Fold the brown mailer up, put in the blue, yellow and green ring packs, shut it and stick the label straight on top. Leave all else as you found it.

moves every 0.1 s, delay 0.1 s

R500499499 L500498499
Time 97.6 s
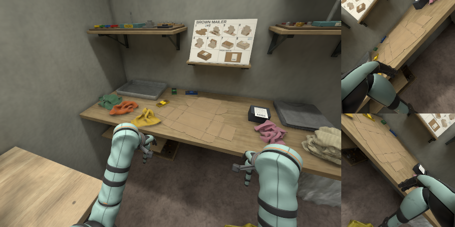C535 R561614321500600500533500594081t513490603i518589604m503590605e551622248 L472619348500600500467500406081t513510603i518411604m503410605e440626280 E519531

B503500500
B509502500
R501499500 B518504500
B528505500
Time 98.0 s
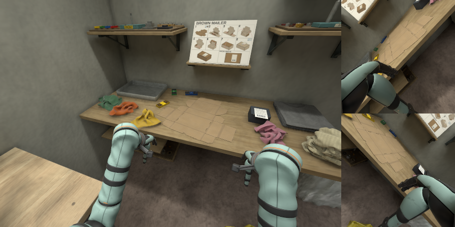C534 R561614322500600500533500594081t513490603i518589604m503590605e551622249 L472619349500600500467500406081t513510603i518411604m503410605e440626281 E519531

B537506500
B544507500
B551509500
B556510499
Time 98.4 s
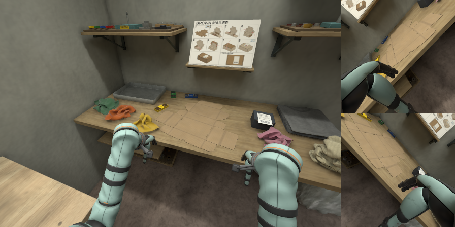C535 R561614322500600500533500594081t513490603i518589604m503590605e551622246 L472619349500600500467500406081t513510603i518411604m503410605e440626278 E519531

B560510499
B563511500
B565511500
B566511500
